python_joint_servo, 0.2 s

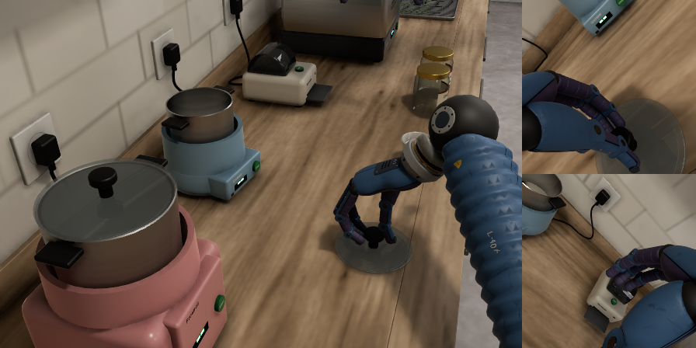R joints 116 35 -75 101 76 -97 64, 725 -86 302, 0 0 -100, 100 0 0, 116, tips 15 -27 139, 23 111 142, 6 111 142, -11 111 137. L joints 68 56 -44 127 56 -96 55, 647 280 38, 0 0 -100, -100 0 0, 31, tips 15 -19 144, 23 -64 142, 6 -65 142, -10 -62 137. Torso joints 253. Camera 561 983 606, 31 -78 -55, -94 -35 -4
right.servo_j([2.032, 0.604, -1.308, 1.766, 1.331, -1.697, 1.113])
right.gripper.move(0.116)
right.move_thumb(0.015, -0.027, 0.139)
right.move_index(0.023, 0.111, 0.142)
right.move_middle(0.006, 0.111, 0.142)
right.move_ring(-0.011, 0.111, 0.137)
left.servo_j([1.185, 0.983, -0.774, 2.218, 0.971, -1.675, 0.953])
left.gripper.move(0.031)
left.move_thumb(0.015, -0.019, 0.144)
left.move_index(0.023, -0.064, 0.142)
left.move_middle(0.006, -0.065, 0.142)
left.move_ring(-0.010, -0.062, 0.137)
torso.move(0.253)

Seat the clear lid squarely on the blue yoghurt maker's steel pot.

left.gripper.move(0.012)
left.move_thumb(0.017, -0.052, 0.143)
left.move_index(0.021, -0.048, 0.136)
left.move_middle(0.006, -0.057, 0.139)
left.move_ring(-0.010, -0.060, 0.137)
